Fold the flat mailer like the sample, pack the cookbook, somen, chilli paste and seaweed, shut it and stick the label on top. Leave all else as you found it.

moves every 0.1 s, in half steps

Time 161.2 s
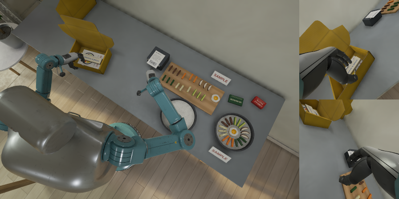C575 R498730340499600505488495599056t515511625i521582625m504582625e533701253 L384729370503600505439506421042t515481624i521425625m504424625e330727306

B486430506
B486429506
B485429506
B485429506
B485429506
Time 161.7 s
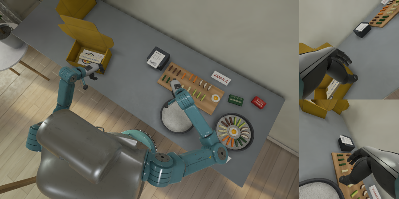C575 R531729324499600505486494599056t515511625i521582625m504582625e568701238 L417729351503600505441506419042t515481624i521425625m504424625e365727287

B486430506
B487432506
B487435506
B487437506
B487440505
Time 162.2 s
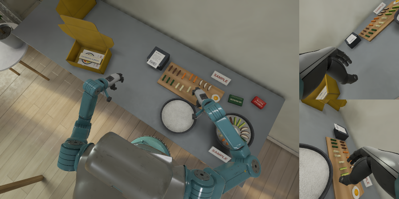C575 R563729310499600505484494599056t515511625i521582625m504582625e602701225 L448729335503600505443506418042t515481624i521425625m504424625e398727269

B488443505
B489446505
B490450504
B491455504
B491460503
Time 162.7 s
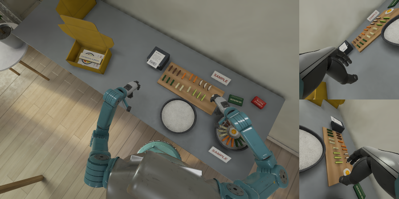C575 R587730299499600505482494598056t515511625i521582625m504582625e629701215 L472729323503600505445506417042t515481624i521425625m504424625e423727255

B492464503
B494469503
B495475502
B496481502
R497498500 B497487501
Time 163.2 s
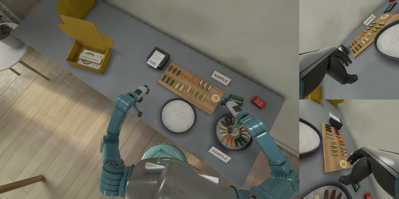C575 R599729294499600505481494598056t515511625i521582625m504582625e644701210 L484729317503600505445506416042t515481624i521425625m504424625e438727248

B498492501
hold
hold
hold
hold
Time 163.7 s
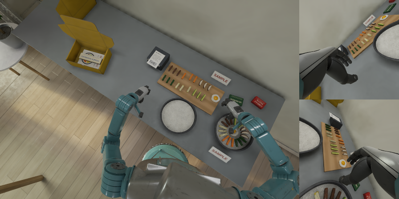C575 R600729294499600505481495598056t515511625i521582625m504582625e645701209 L485729316503600505445506416042t515481624i521425625m504424625e439727247

hold
R528500507500512500500t500496500i500504500m500504500
R558500517498522501500t500494500i500506500m500506500
R582502524498532501500
R593502525498536501500
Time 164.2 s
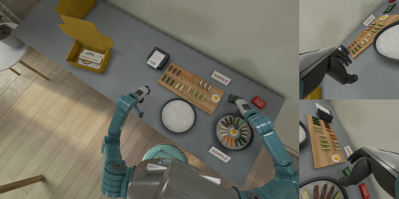C575 R613730298499600505498495600066t515506625i521588625m504588625e647699208 L485729316503600505445506416042t515481624i521425625m504424625e439727247

R597504527497538500500
R597502527497540500500
R597502527497540500500
R597502527499540498500
R599502529499538498500
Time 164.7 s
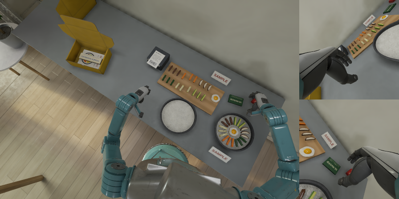C575 R639730305500600502534498594067t515506625i521588625m504588625e647698210 L485729316503600505445506416042t515481624i521425625m504424625e439727247

R599502529498538501500
R597500527498540501500
R595502527499540498500
R589510526499538498500
R577524523499536498500
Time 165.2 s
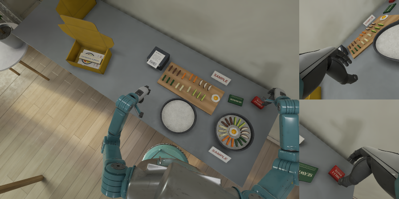C575 R663732312499600500564500577067t515506625i521588625m504588625e644697220 L485729316503600505445506416042t515481624i521425625m504424625e439727247

R554558515499524498500
R530586510
R514586505
R504566502
R500536500
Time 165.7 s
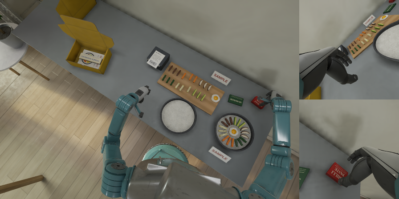C575 R670750314500600500569500572067t515506625i521588625m504588625e639702224 L485729316503600505445506416042t515481624i521425625m504424625e439727247

hold
hold
hold
hold
R497520500
R496538498500498500500
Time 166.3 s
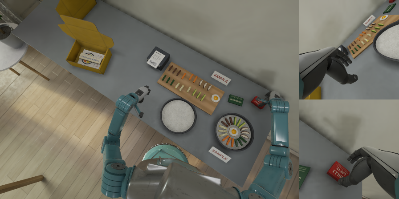C575 R669753314500600500569500572067t515506625i521588625m504588625e639702224 L485729316503600505445506416042t515481624i521425625m504424625e439726247

R496548498
R500546500
R500536500
R500524500
R500512500
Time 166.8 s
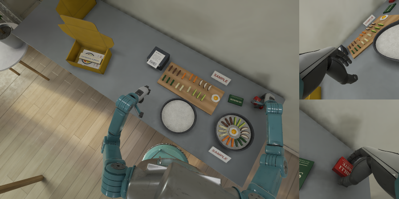C575 R669762314500600500569500573067t515506625i521588625m504588625e636705225 L485729316503600505445506416042t515481624i521425625m504424625e439727247

hold
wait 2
Rt500504500i500495500m500495500
hold
Ri500495500m500495500
Rt500503500i500495500m500495500
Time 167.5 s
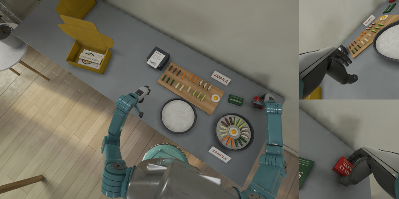C575 R669762314500600500569500573059t515509625i521583625m504583625e636706225 L485729316503600505445506416042t515481624i521425625m504424625e439727247

Rt500503500i500495500m500495500
Rt500503500i500495500m500495500
Rt500503500i500495500m500495500
Rt500504500i500495500m500494500
Rt500504500i500495500m500495500
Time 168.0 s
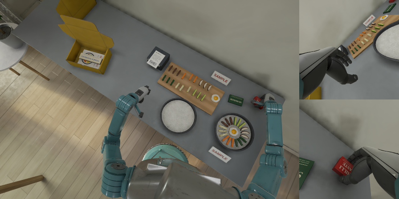C575 R669762314500600500569500573048t515513625i521576626m504576626e636706225 L485729316503600505445506416042t515481624i521425625m504424625e439727247

Rt500501500i500499500m500499500
Rt500505499i500498499m500499499
Rt500508499i500497499
Rt500508499i500495499m500497499
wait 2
R500490500
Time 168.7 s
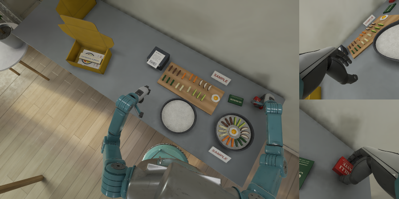C575 R669762314500600500569500573046t515514624i521574625m504575625e636706225 L485729316503600505445506416042t515481624i521425625m504424625e439727247

R500476500
R500454500e518482494
R500432500
R499412498
R492402499
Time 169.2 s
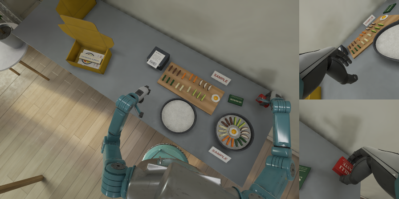C575 R669746313500600500569500573046t515514624i521574625m504575625e640701223 L485729316503600505445506416042t515481624i521425625m504424625e439727247

R478408494500492500500
R459424488500484500500
R440450482501476502500
R425472479501468502500
R415490476500464500500
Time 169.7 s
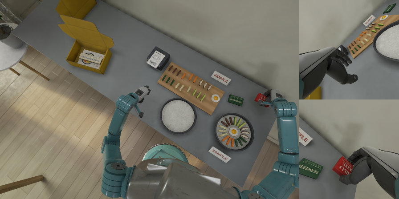C575 R655731309500600501553499585046t515514624i521574625m504575625e645698217 L485729316503600505445506416042t515481624i521425625m504424625e439727247

R409496475500462500500
R408498473501462502500
R405496473503462500500e510496470
R407496475503464500500
R407498475501464502500
